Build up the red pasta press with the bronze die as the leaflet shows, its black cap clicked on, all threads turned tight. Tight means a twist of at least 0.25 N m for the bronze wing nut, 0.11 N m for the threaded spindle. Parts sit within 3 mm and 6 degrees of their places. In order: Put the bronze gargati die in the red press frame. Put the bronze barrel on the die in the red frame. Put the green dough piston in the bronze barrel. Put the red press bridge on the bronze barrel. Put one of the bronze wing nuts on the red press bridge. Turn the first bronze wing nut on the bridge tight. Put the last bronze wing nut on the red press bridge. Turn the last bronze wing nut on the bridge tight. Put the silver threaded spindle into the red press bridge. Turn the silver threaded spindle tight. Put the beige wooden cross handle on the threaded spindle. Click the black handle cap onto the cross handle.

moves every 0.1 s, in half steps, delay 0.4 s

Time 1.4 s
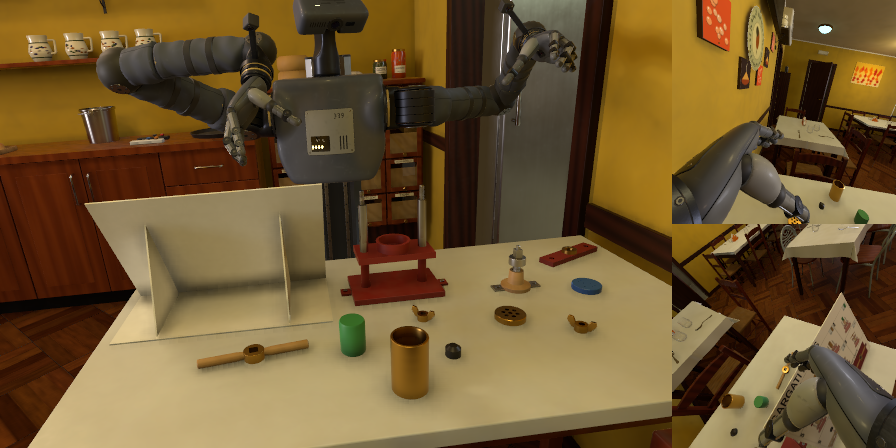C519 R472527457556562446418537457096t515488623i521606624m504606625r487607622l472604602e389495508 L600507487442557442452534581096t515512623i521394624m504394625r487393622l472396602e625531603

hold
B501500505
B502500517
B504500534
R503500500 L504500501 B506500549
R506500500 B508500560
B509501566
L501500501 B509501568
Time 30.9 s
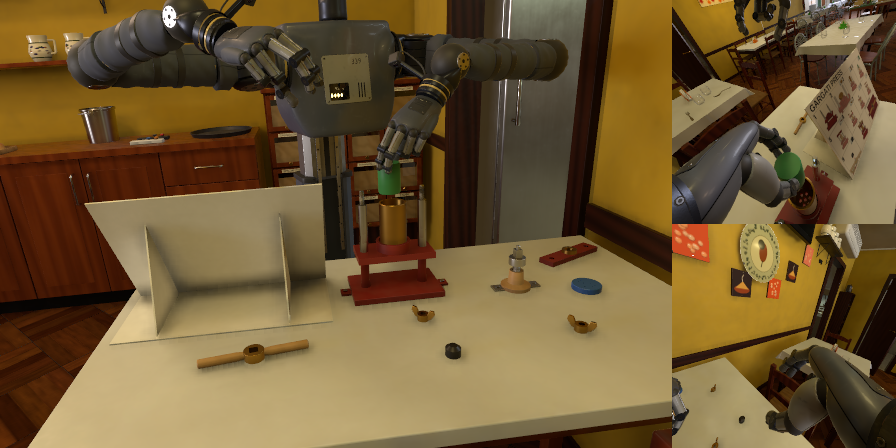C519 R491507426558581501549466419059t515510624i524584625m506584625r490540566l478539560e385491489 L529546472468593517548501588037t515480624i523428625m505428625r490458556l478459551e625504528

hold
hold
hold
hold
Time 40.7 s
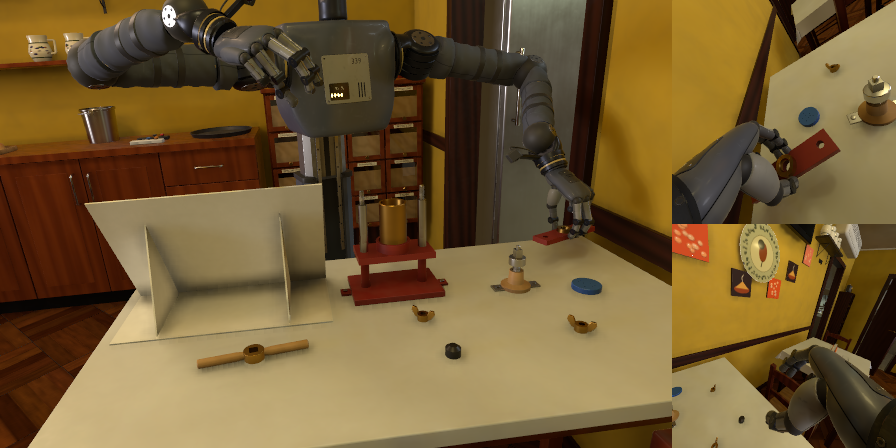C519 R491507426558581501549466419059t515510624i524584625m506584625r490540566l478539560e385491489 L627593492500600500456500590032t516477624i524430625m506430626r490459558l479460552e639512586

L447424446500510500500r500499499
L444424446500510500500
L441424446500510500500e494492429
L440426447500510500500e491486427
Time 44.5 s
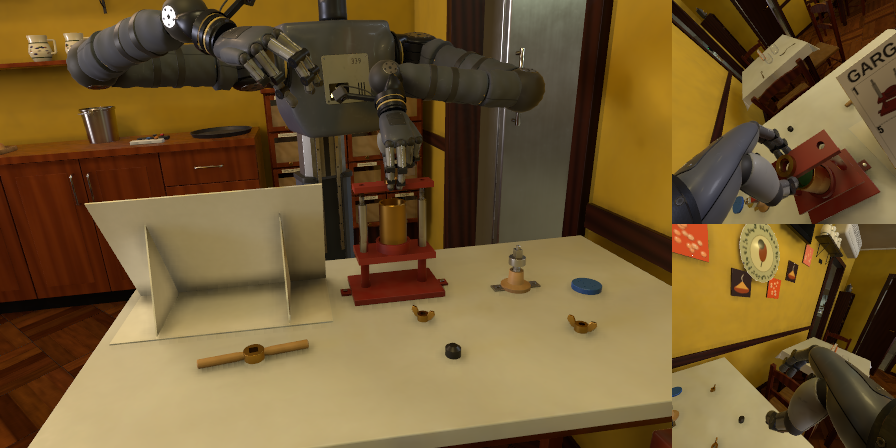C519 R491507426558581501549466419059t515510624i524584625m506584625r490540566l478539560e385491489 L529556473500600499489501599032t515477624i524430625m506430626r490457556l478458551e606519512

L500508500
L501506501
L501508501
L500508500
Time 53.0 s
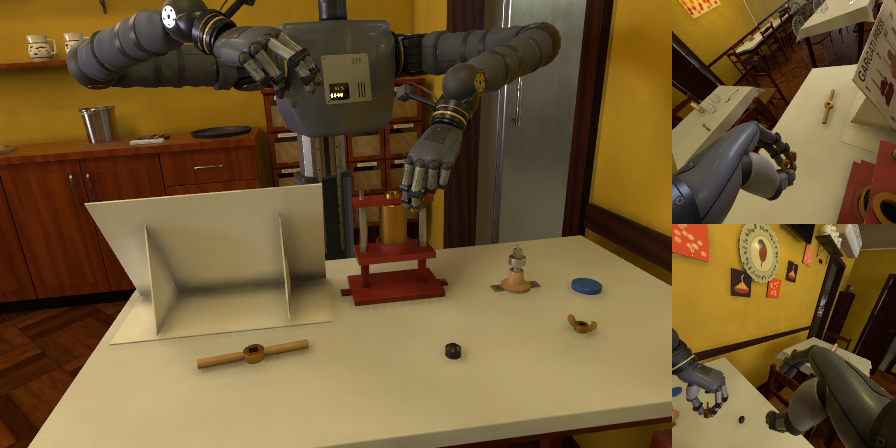C519 R491507426558581501549466419059t515510624i524584625m506584625r490540566l478539560e385491489 L535554446486599506547501588011t515467623i524440625m505441624r490458556l478458551e614492515

L441496573500468500500e460494469
L448508563500474500500e455496467
L461516548501482501500
L479524526
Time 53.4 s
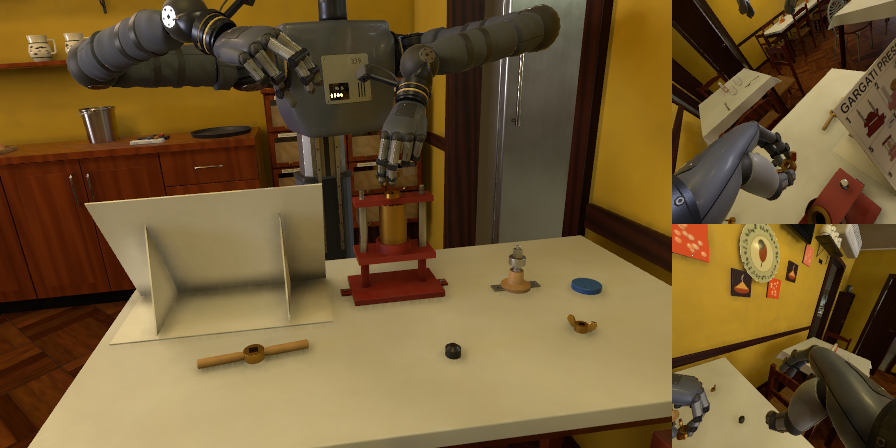C519 R491507426558581501549466419059t515510624i524584625m506584625r490540566l478539560e385491489 L523548461485599503521500598011t515467623i524440625m505441624r490458556l478458551e610487512

L493524510
L500516503
hold
hold
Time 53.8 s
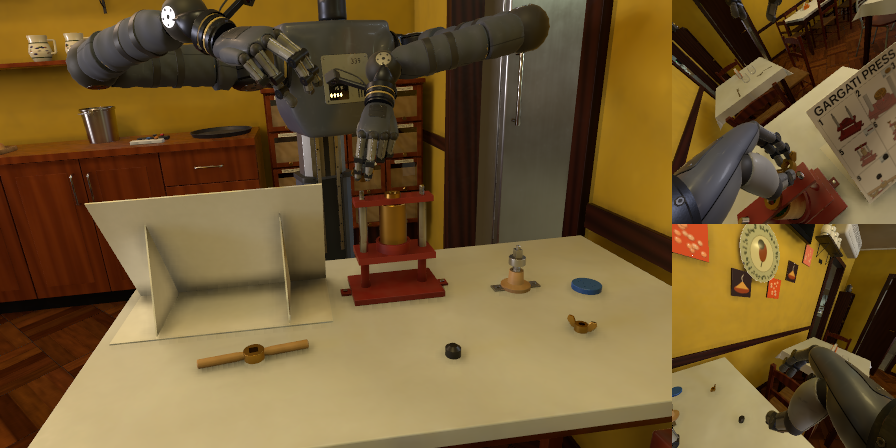C519 R490507426558581501549466419059t515510624i524584625m506584625r490540566l478539560e385491489 L514550471484599501508501600011t515467623i524440625m505441624r490458556l478458551e604488507

hold
hold
Lt503475490i497516494m501511495r500499499
hold
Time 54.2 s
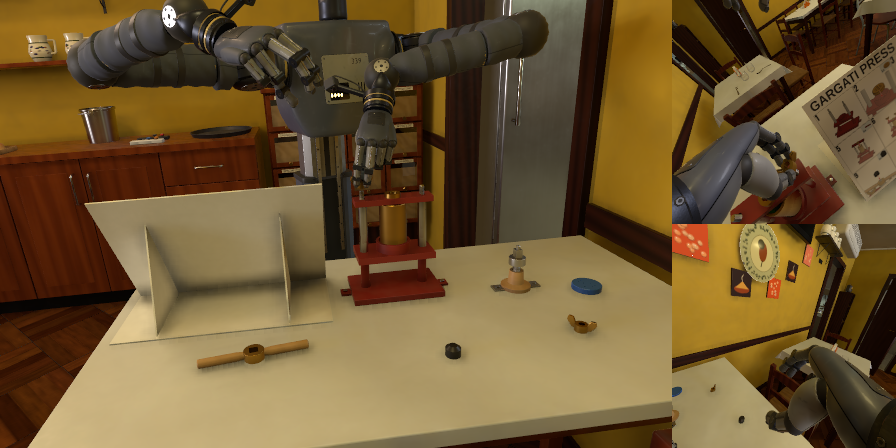C519 R491507426558581501549466419059t515510624i524584625m506584625r490540566l478539560e385491489 L514553471484599501508500600011t515467623i524440625m505441624r490458556l478458551e603490507

hold
hold
L500502503497498497500
L500504506490498496500
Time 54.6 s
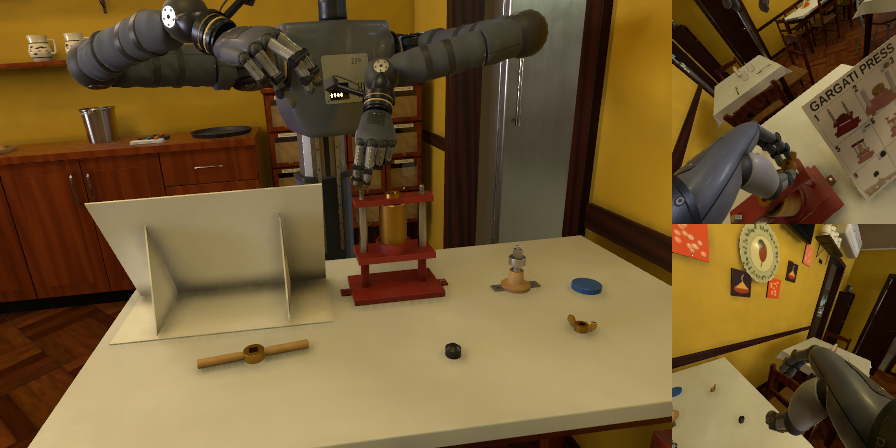C519 R491507426558581501549466419059t515510624i524584625m506584625r490540566l478539560e385491489 L514553471484599501508500600012t515467623i524440625m506441625r490457556l478458551e603490507

L500506506487500496500
L500508503
L501510501t504475490i496517493
L501512501
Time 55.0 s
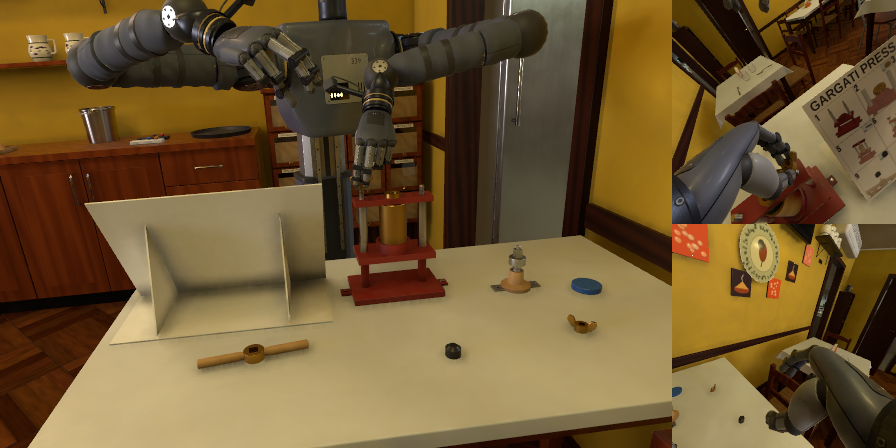C519 R491507426558581501549466419059t515510624i524584625m506584625r490540566l478539560e385491489 L514554472486599498507504600012t515467623i524440625m506441625r490457555l478458551e602490506

L500510500
L500510500
L500510500
L500510500
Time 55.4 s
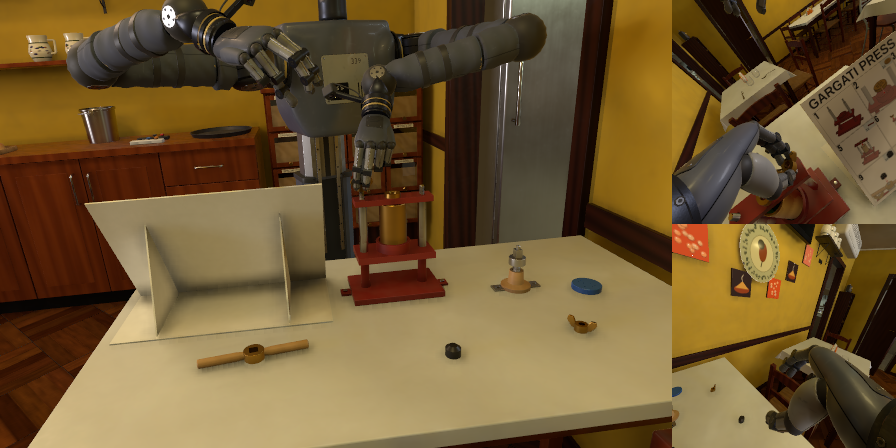C519 R491507426558581501549466419059t515510624i524584625m506584625r490540566l478539560e385491489 L514556472486599495507506600012t515467623i524440625m506441625r490457555l478458551e602492506

L500508500
hold
hold
L500500500
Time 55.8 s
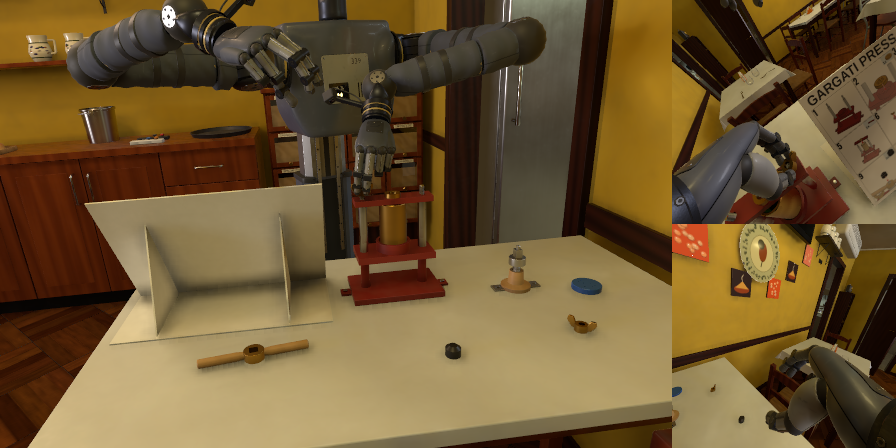C519 R491507426558581501549466419059t515510624i524584625m506584625r490540566l478539560e385491489 L514558472486599494507507600012t515467624i524440625m506441625r490457555l478458551e602494506

hold
hold
hold
Lt502484495i498510496m500507497
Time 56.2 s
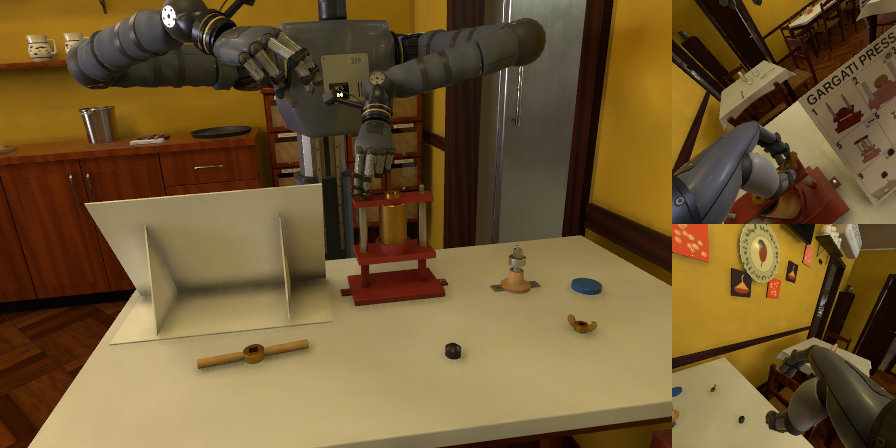C519 R491507426558581501549466419059t515510624i524584625m506584625r490540566l478539560e385491489 L514558472487599494507507600012t515467624i524440625m506441625r490457555l478458551e602494506

Lt500497499i500502499m500501499
Lt500501500i500499500m500499500
Lt500502500i500497500m500497500
Lt500503500i499496500m500496500
Lt500506500i500494500m500493500r500501501l500501501
Lt500507500i500494500m500493500r500501502l500500503
Lt500504500r500501505l500501504
Lr500501504l501503504
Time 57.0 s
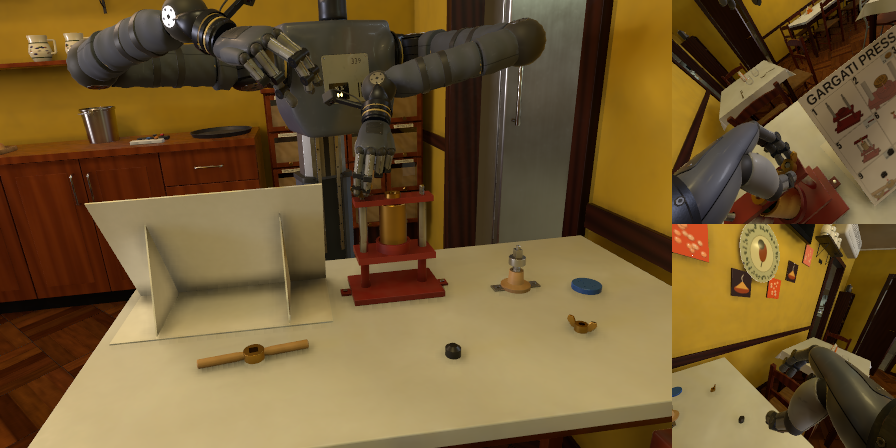C519 R491507426558581501549466419059t515510624i524584625m506584625r490540566l478539560e385491489 L514558472486599495507507600017t515470624i524437625m506439625r490457555l478458551e602494506

Lr500501507l501502505
L500500500500500497500t500506501i500493500m500493501
L499502501504500490500t500509501i500491500m500490501r500501505
L497502500506500484500t500508500r500500502l500500502
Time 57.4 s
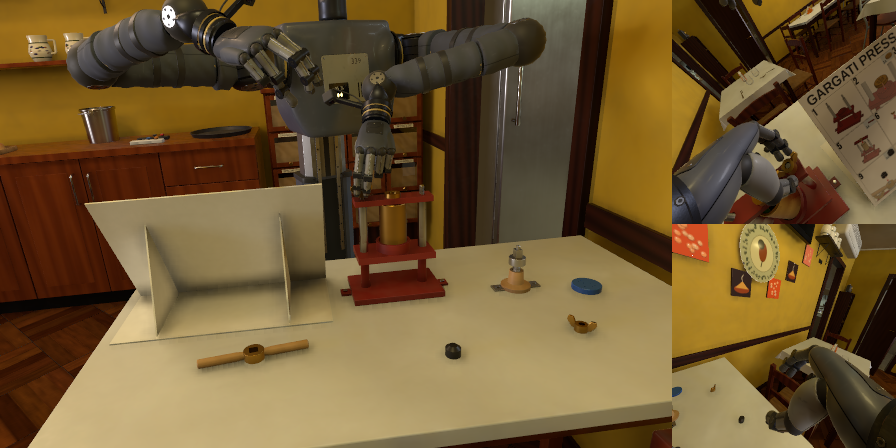C519 R491507426558581501549466419059t515510624i524584625m506584625r490540566l478539560e385491489 L514558472486599495507507600030t515476624i524431625m506431625r490458559l478459554e602494506

L496498499506500481500
L497494497506500484500
L500490494
L502488491500500497500
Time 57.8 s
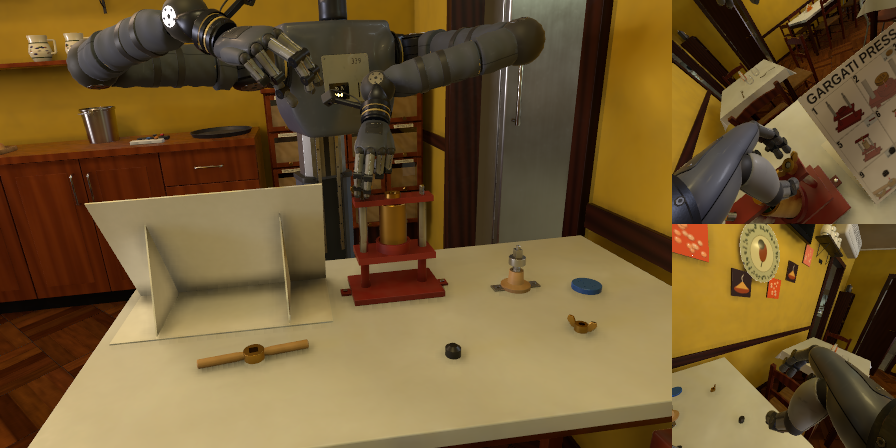C519 R491507426558581501549466419059t515510624i524584625m506584625r490540566l478539560e385491489 L514558472491600496507504600043t515482625i524424625m506424626r490460565l479461558e598492504

L505490488
L511494485500500500500
L526498480
L531500469e523494513
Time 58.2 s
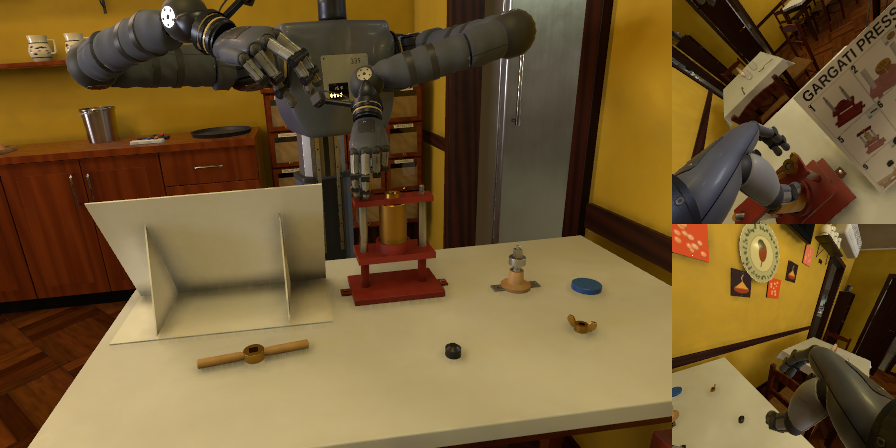C519 R490507426558581501549466419059t515510624i524584625m506584625r490540566l478539560e385491489 L514557471500600500508500600048t515485624i524422625m506421626r490460566l478461560e595490502

L516500455e503496503
L494500451e485498492
L469502460t499496500
L452500478
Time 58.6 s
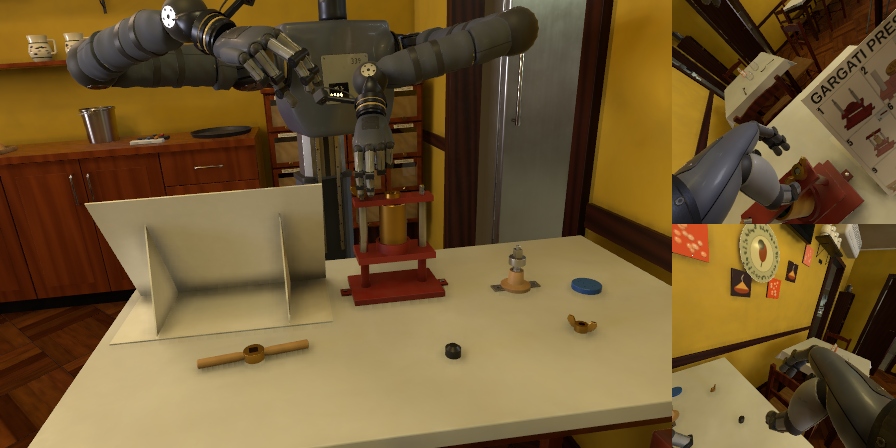C519 R490507426558581501549466419059t515510624i524584625m506584625r490540566l478539560e385491489 L517556468501600500508500600048t515485624i524422625m506421626r490460566l478461560e597489503

L446500502t501494500
L453500528t503495500
L472500548
L497500557t504500501e501492501
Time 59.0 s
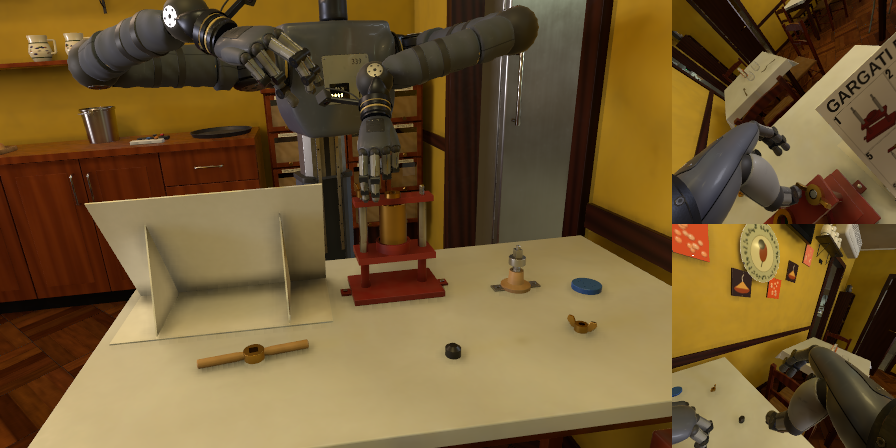C519 R491507426558582501549466419059t515510624i524584625m506584625r490540566l478539560e385491489 L515556458501600500508500600051t513488624i524422625m506421626r490460566l478461560e592489501

L523502551t504503501
L544502532t503505501
L553502508t501507501
L550502484t498507500
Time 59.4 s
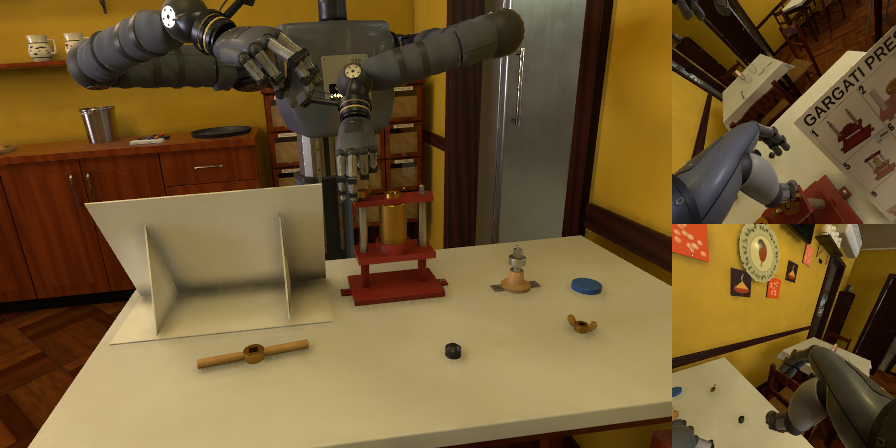C519 R490507426558581501549466419059t515510624i524584625m506584625r490540566l478539560e385491489 L507556465500600499508501600043t513479624i524422625m506421626r490460566l478461560e588488499

L535502462t496506500
L515500448t495503499
L488500448t494499499e478498488
L464500459t495496499e459498479
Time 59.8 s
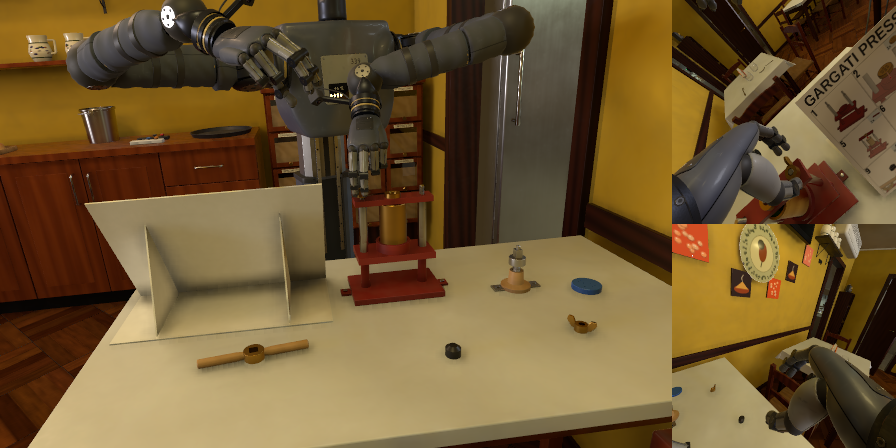C519 R490507426558581501549466419059t515510624i524584625m506584625r490540566l478539560e385491489 L515556470500600499507501600045t520482625i524422625m506421626r490460566l478461560e595488502

L451500482t498493500e455502478
L448500507t501492500e455502481
L458498532t504493500
L471498541t506495501
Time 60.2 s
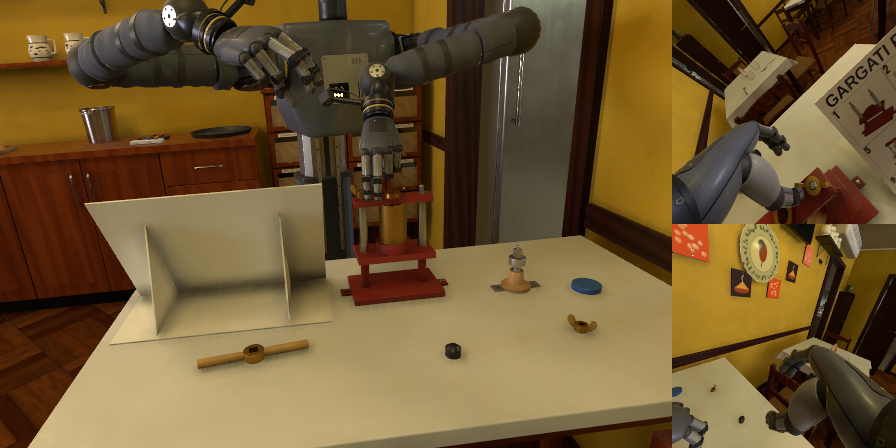C519 R491507426558581501549466419059t515510624i524584625m506584625r490540566l478539560e385491489 L517556460501600500507500600055t514492624i524422625m506421626r490460566l478461560e594488502

L484500529t507500501
hold
Lt504504501
Lt502505500
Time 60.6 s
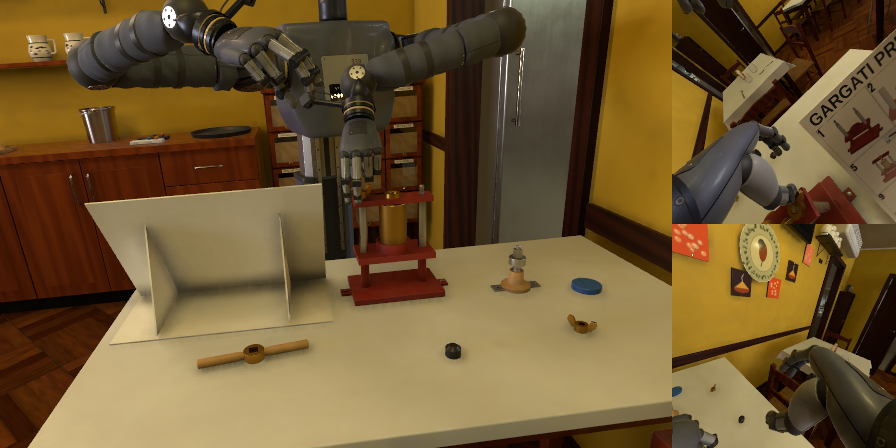C519 R491507426558581501549467419059t515510624i524584625m506584625r490540566l478539560e385492489 L508556462501600499508500600045t511481623i524422625m506421626r490460566l478461560e587489499

L500500500t500505500
L500500503t500505500
L509500519t499505500
L522500539t499506500
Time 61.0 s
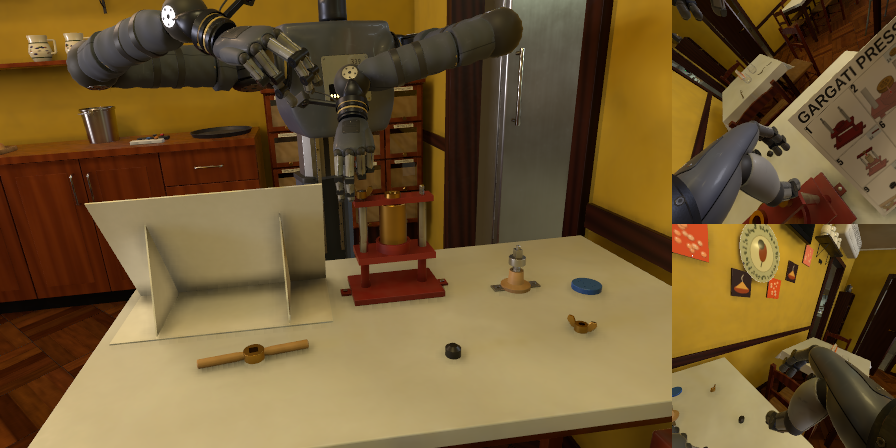C519 R490507426558581501549466419059t515510624i524584625m506584625r490540566l478539560e385492489 L506557464500600499508501600044t517481625i524422625m506421626r490460566l478461560e587489499

L538500535t498506500
L553500516t497505500
L553500489t496503500e542490522
L544500464t496499500
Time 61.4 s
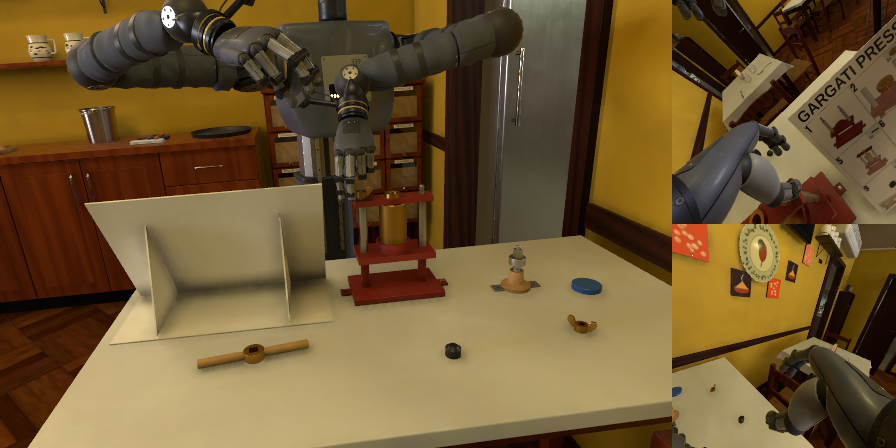C519 R490507426558581501549466419059t515510624i524584625m506584625r490540566l478539560e385492489 L508557467500600500508500600046t518483624i524422625m506421626r490460566l478461560e589489500

L519500450t499497500
L493500448t500496500
L469500460
L454500477
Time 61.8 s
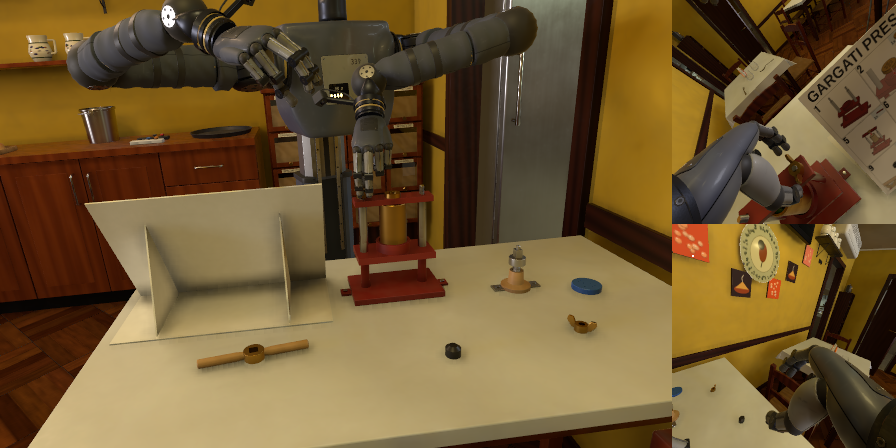C519 R491507426558581501549466419059t515510624i524584625m506584625r490540566l478539560e385491489 L518557468500600499507501600052t515489624i524422625m506421626r490460566l478461560e598488504

L450500501e454498479
L453500525
L469500542t504499500
L490500556t505501501
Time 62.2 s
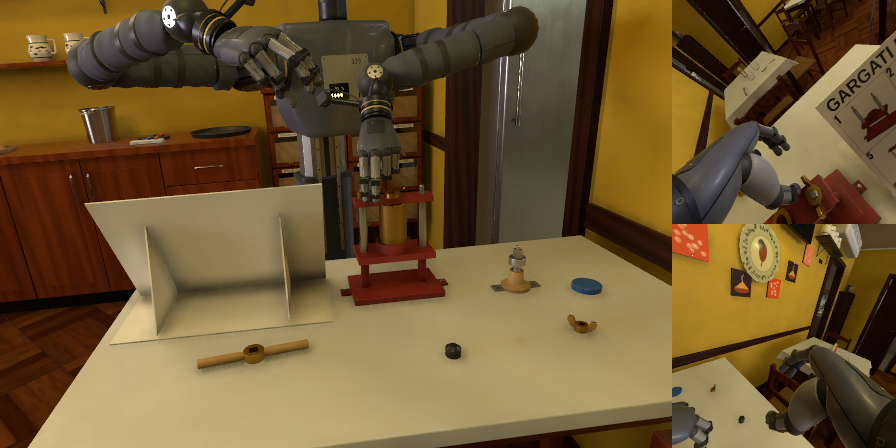C519 R491507426558581501549466419059t515510624i524584625m506584625r490540566l478539560e385491489 L515557459501600500508500600049t514485624i524422625m506421626r490460566l478461560e592489501

L518500552t505503501
L541500538t503505501
L554502512e545492522
L553502486t497504500
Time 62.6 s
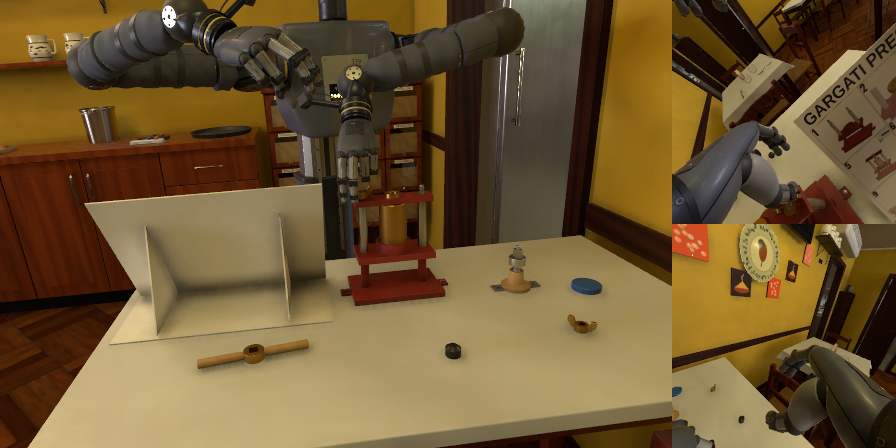C519 R490507426558581501549466419059t515510624i524584625m506584625r490540566l478539560e385491489 L507557464501600499508500600045t514481624i524422625m506421626r490460566l478461560e588489499

L538502464t496503499
L518500448t495501499
L492500447t494499499
L468500458t495496500
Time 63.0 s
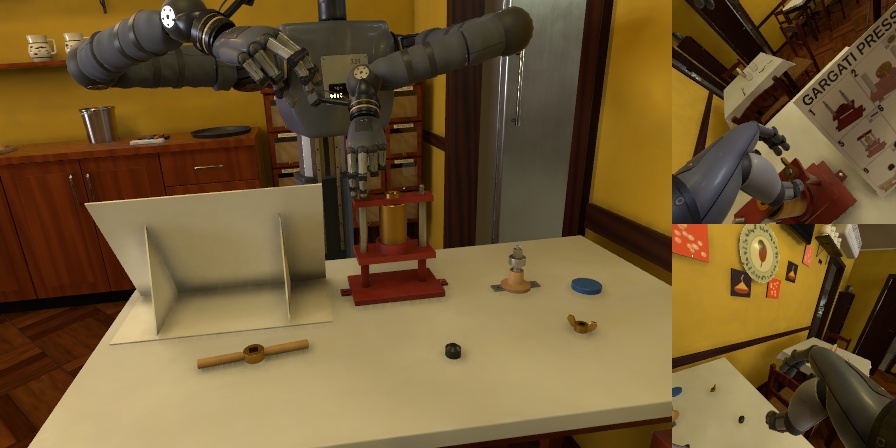C519 R490507426558581501549466419059t515510624i524584625m506584625r490540566l478539560e385491489 L514557470500600499507501600048t520484625i524422625m506421626r490460566l478461560e594488502

L454500479t497494500e455498478
L446500502t501492500
L454498526t504493500
L470500548t506495500
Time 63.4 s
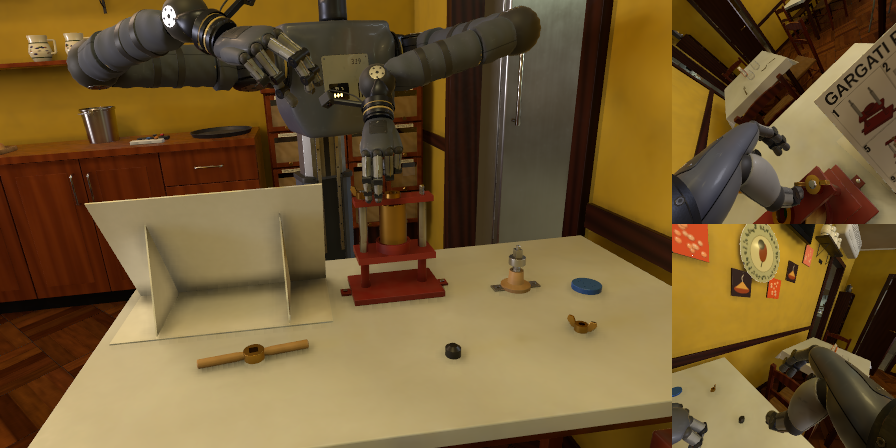C519 R491507426558581501549466419059t515510624i524584625m506584625r490540566l478539560e385491489 L517557460501600500507500600054t514491624i524422625m506421626r490460566l478461560e595489502

L495502555t506499501
L521502551t506503501
L540502531t504505501e539492517
L548502506t501507501e543490521
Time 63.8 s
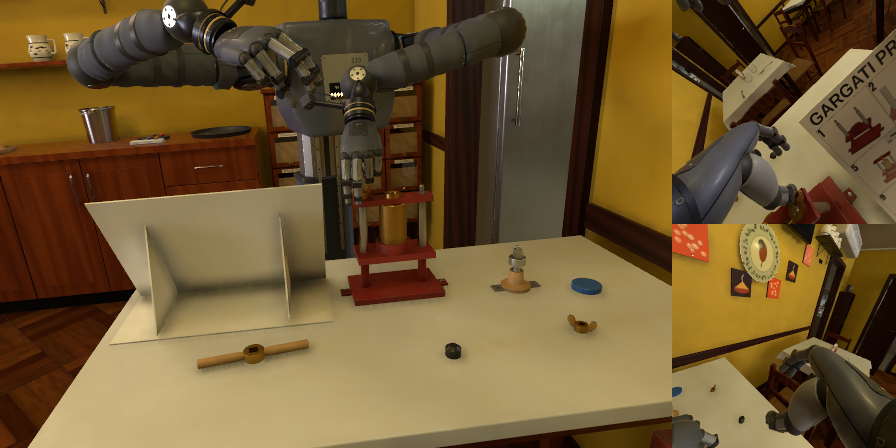C519 R491507426558581501549466419059t515510624i524584625m506584625r490540566l478539560e385491489 L508557461501600499508501600044t510481624i524422625m506421626r490460566l478461560e587489499

L535500494t499507500
L515500495t496506500
Lt495503500
Lt494501500
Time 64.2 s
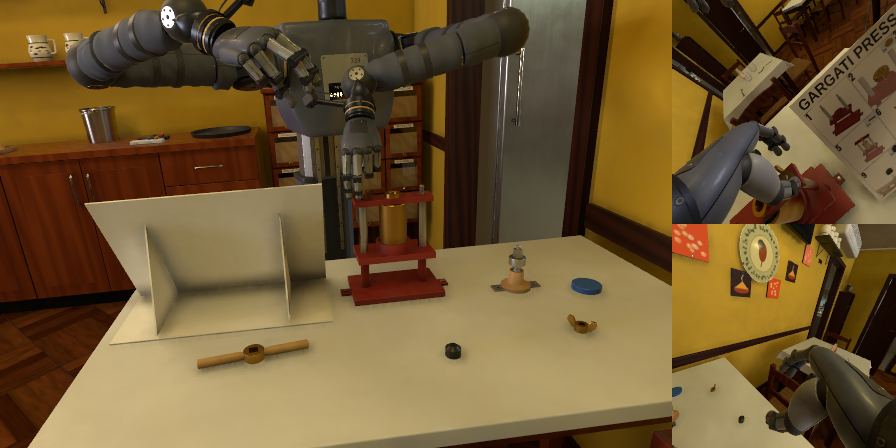C519 R490507426558581501549466419059t515510624i524584625m506584625r490540566l478539560e385491489 L513557470500600499508501600044t519480624i524422625m506421626r490460566l478461560e594488502

hold
L506500497t495499499
L510500495t495498499
L510500493
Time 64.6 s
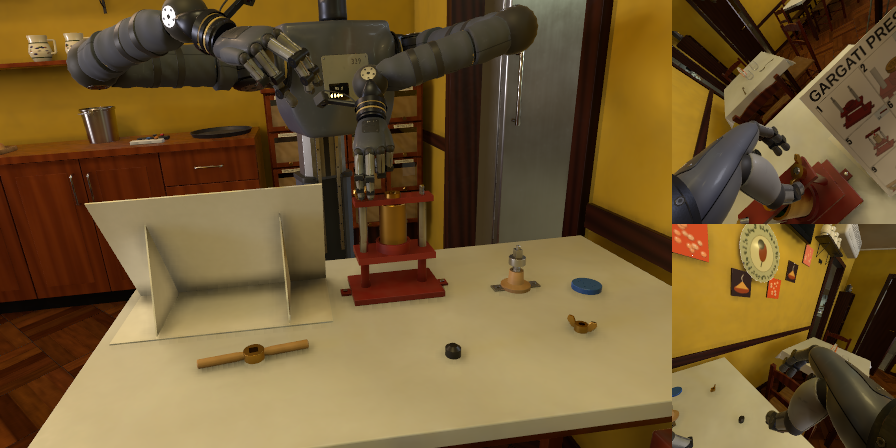C519 R490507426558581501549466419059t515510624i524584625m506584625r490540566l478539560e385491489 L516557469500600500507500600051t518487625i524422625m506421626r490460566l478461560e596488503

L508498491t496497500
L508498488
L508500488t498497500
L507500490t498496500
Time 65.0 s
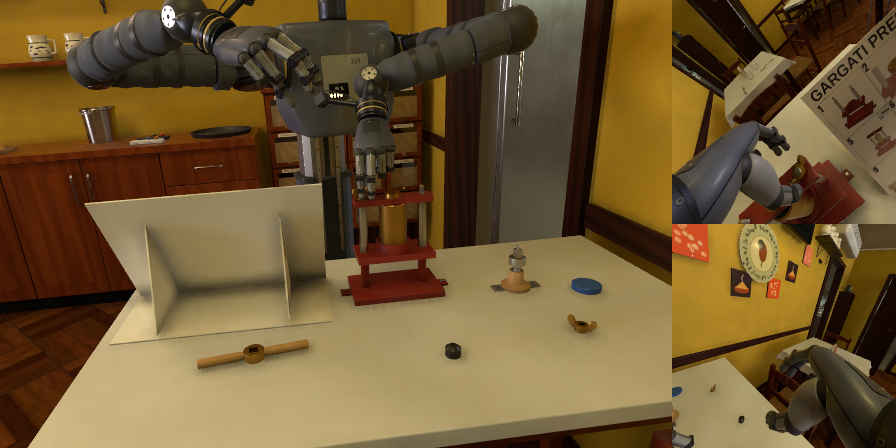C519 R490507426558581501549466419059t515510624i524584625m506584625r490540566l478539560e385491489 L517558468500600500507500600051t515487624i524422625m506421626r490460566l478461560e597488503

L504500490
L502500489t499495500
L500500489
L498500487t500495499
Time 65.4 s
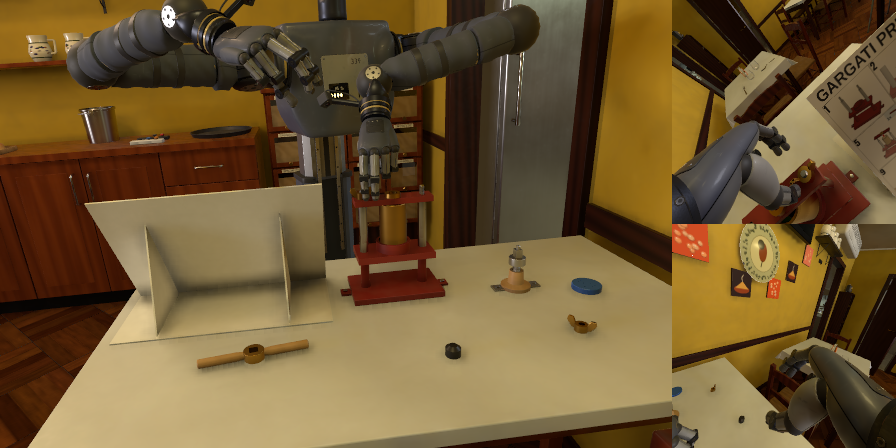C519 R490507426558581501549466419059t515510624i524584625m506584625r490540566l478539560e385491489 L518557466501600500507500600051t514487624i524422625m506421626r490460566l478461560e597488504

L498500487t501496499
L497500489t501496499
L495500490
L494500489t502496500
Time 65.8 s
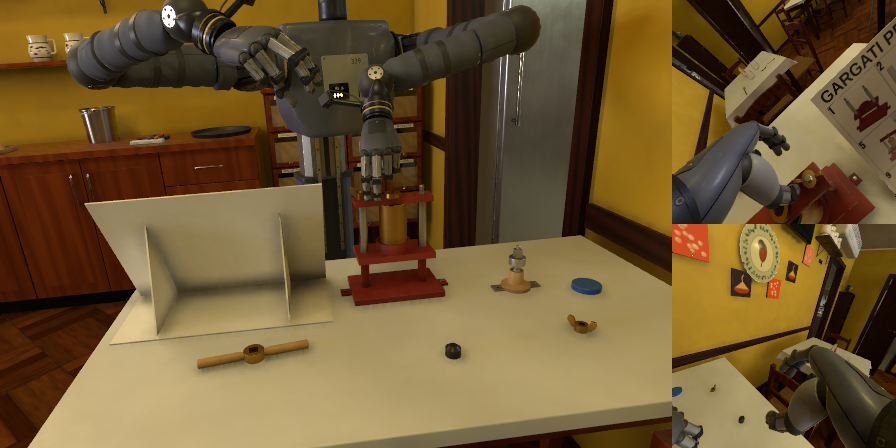C519 R491507426558581501549466419059t515510624i524584625m506584625r490540566l478539560e385491489 L518557464500600500507500600049t513486625i524422625m506421626r490460566l478461560e597488504

L493500490
L491500492
L490500493t503496500
L490500493
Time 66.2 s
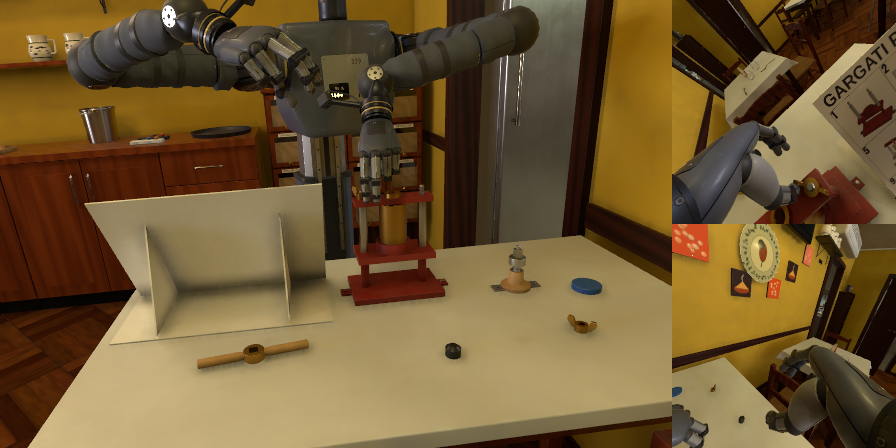C519 R491507426558581501549466419059t515510624i524584625m506584625r490540566l478539560e385491489 L518557462501600500507500600049t513485624i524422625m506421626r490460566l478461560e597488503

L490500493
L490500496
L489500498t503497500
L487500499e488494495
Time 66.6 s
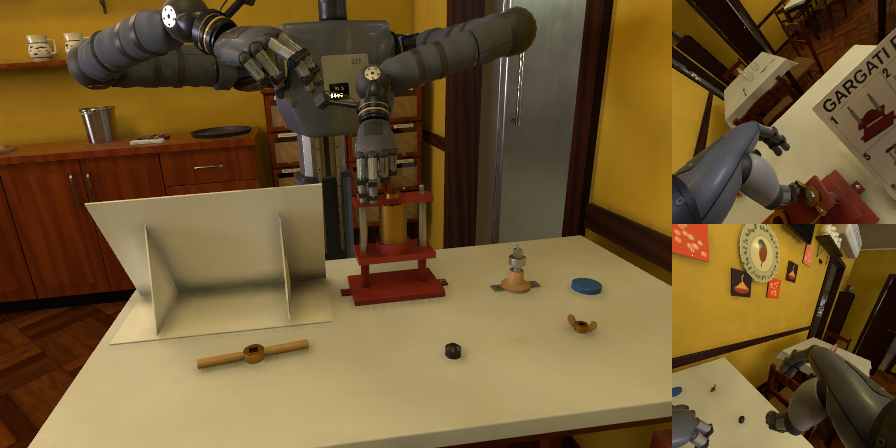C519 R491507426558581501549466419059t515510624i524584625m506584625r490540566l478539560e385491489 L516557460500600500508500600048t513484624i524422625m506421626r490460566l478461560e595489502

L486500501t504498501
L487500502t504499501
L487500502t504500501
L487500505t504501500
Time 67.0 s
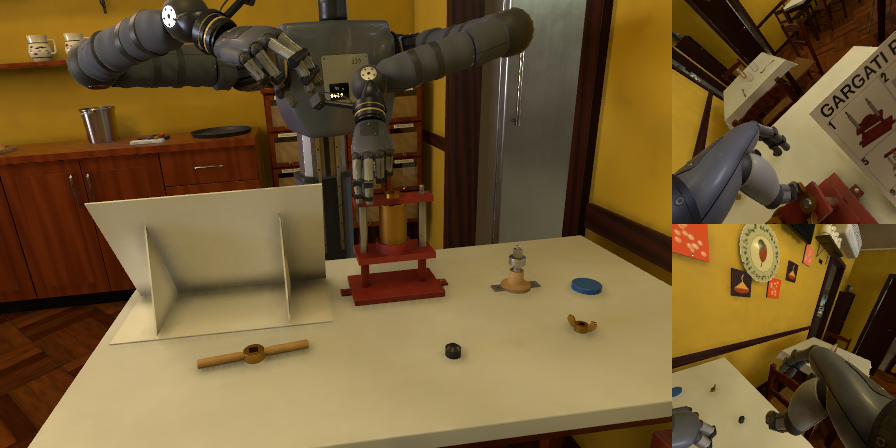C519 R491507426558581501549466419059t515510624i524584625m506584625r490540566l478539560e385491489 L514557459500600500508500600047t514483624i524422625m506421626r490460566l478461560e592489501

L489500506
L490500507t504502500
L489500509t503503500
L491500510t503504500
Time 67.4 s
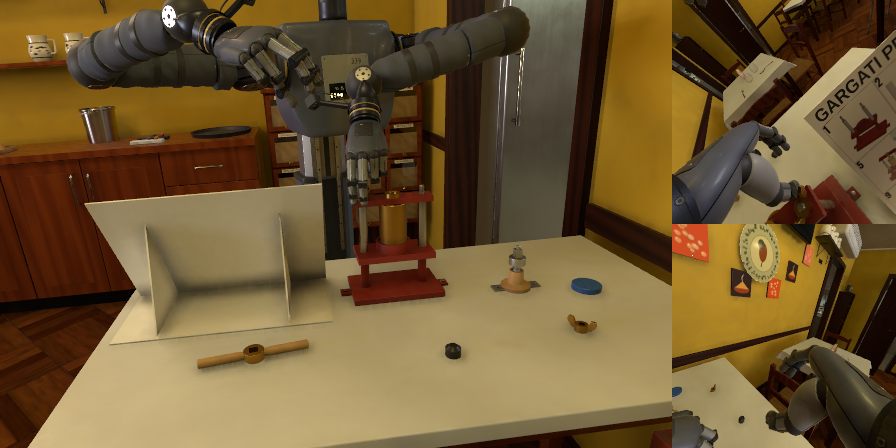C519 R491507426558581501549466419059t515510624i524584625m506584625r490540566l478539560e385491489 L512557459501600499508501600045t515482625i524422625m506421626r490460566l478461560e590488500

L492500512
L492500512t502505500
L493502513
L495502514t502506500
